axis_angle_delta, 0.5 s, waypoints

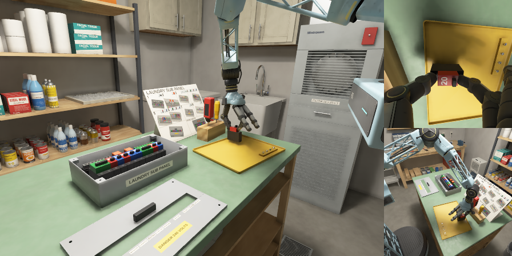R 596 -406 94, -17 4 -98, -93 33 17, 40, tips 0 -35 176, 30 113 167, 0 28 176, -30 110 169. Camera 252 626 424, 47 -82 -31, -86 -50 1

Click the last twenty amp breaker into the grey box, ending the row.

position: 0.1 0.0 2.0; rotation: 0.30 0.95 0.05 0.1; gripper: 2.5; thumb: 0.0 3.8 -1.6; index: 0.0 -1.3 0.7; middle: 0.0 -4.6 -2.2; ring: 0.0 -0.2 0.1
